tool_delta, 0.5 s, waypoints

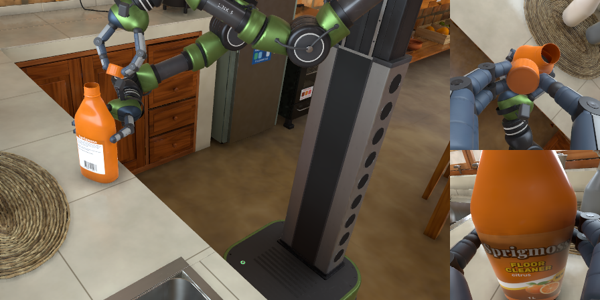R -262 529 864, -42 8 -91, -91 1 42, 91, tips 0 -54 145, 12 54 147, -12 54 147. L -215 375 901, -19 86 -47, -98 -14 13, 29, tips 0 22 144, 12 -23 146, -12 -23 146. Camera 1556, 5 54 84, 100 -9 0

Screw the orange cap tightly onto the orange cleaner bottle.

R500500500500500500485t500538495i500469498m500468498 L501507495500501497485t500471487i500527489m500526489
